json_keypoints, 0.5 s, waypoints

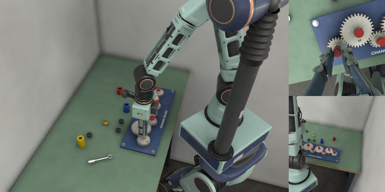R 188 271 75, 0 0 -100, 61 -79 0, 19. Camera -399 715 992, 57 -43 -70, -59 -81 2
{"arm": {"points": [188.5, 271.1, 195.0, 176.4, 286.9, 75.1, 200.1, 255.9, 75.0]}}

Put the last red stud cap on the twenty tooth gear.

{"arm": {"points": [188.3, 271.1, 182.1, 171.6, 292.8, 62.2, 204.4, 249.8, 62.0]}}
